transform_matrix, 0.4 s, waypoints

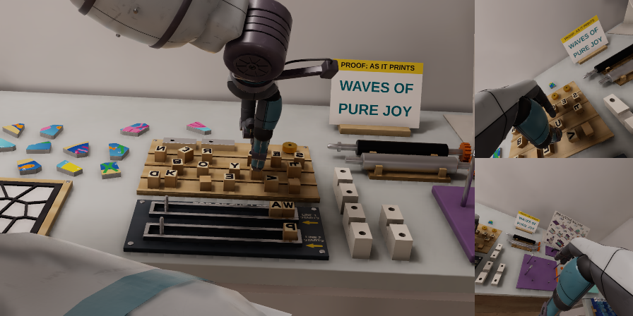R 774 -385 313, 0 0 -100, 100 0 0, 119, tips 21 -14 152, 30 130 154, 6 130 155. L 897 22 57, 1 0 -100, -90 -43 -1, 13, tips 21 -35 153, 23 -82 155, 8 -54 93. Camera 26 -273 502, 84 32 -45, 37 -93 5
right matrix: 0.000 1.000 0.001 0.774 1.000 0.000 0.000 -0.385 0.000 0.001 -1.000 0.313; gripper: 0.119; thumb: 0.021 -0.014 0.152; index: 0.030 0.130 0.154; middle: 0.006 0.130 0.155
left matrix: 0.425 -0.905 0.009 0.897 -0.905 -0.425 0.001 0.022 0.003 -0.009 -1.000 0.057; gripper: 0.013; thumb: 0.021 -0.035 0.153; index: 0.023 -0.082 0.155; middle: 0.008 -0.054 0.093

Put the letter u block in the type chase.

left matrix: 0.418 -0.909 0.000 0.902 -0.909 -0.418 0.004 0.023 -0.003 -0.002 -1.000 0.039; gripper: 0.014; middle: 0.008 -0.055 0.093
